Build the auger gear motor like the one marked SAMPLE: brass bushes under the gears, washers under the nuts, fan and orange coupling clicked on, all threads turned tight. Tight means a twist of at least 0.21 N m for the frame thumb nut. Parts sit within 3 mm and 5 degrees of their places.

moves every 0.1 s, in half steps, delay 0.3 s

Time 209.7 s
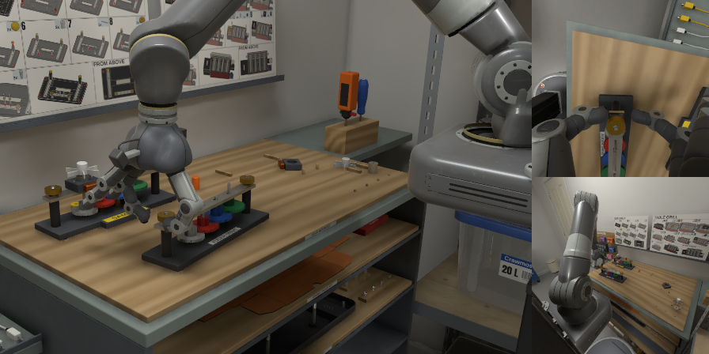C519 R460606485496600503415495553033t500471658i530625657m500527660r470625657e533475513

R518500534m500497498
R529498525m500496498
R523500516m500495498
R489500526
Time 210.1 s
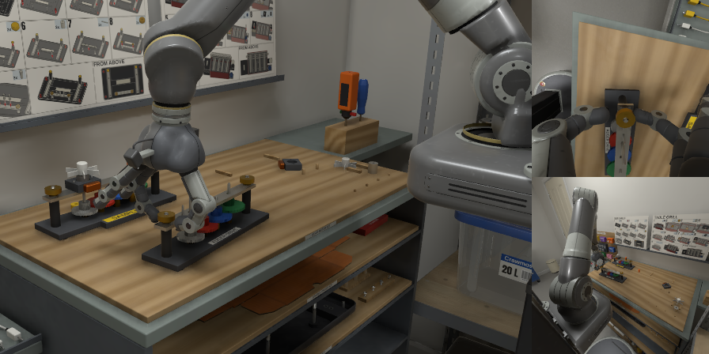C519 R464606488496600503415495552036t500471658i530625657m500530661r470625657e536472514

R454500533m500494498
R460500512m500499499
R485500483m500501500
R488500467t500502500m500502501
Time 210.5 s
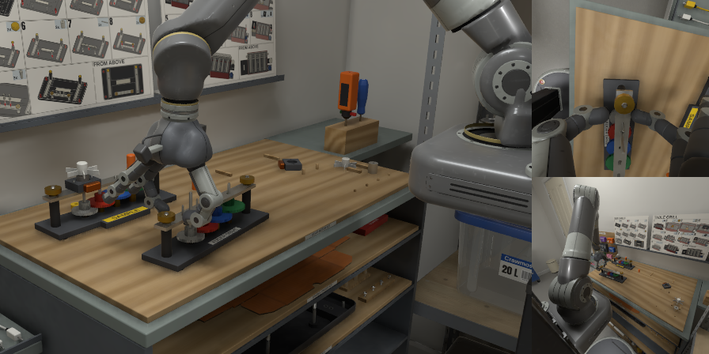C519 R462606495496600502415495553032t500471658i530625657m500526659r470625657e536473517

R479500467
R471500477t500504499
R473500482t500505499
R510500476t500506498
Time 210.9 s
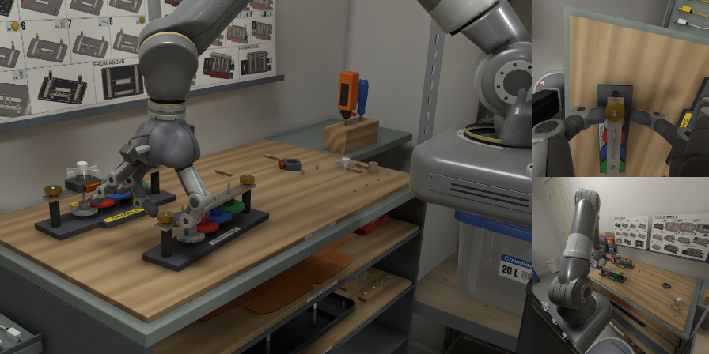C519 R460606490496600502415495552036t500467659i530625657m500527660r470625657e534474515

R543498470t500507498
R540498488t500503499
R515498517t500499500
R509502534
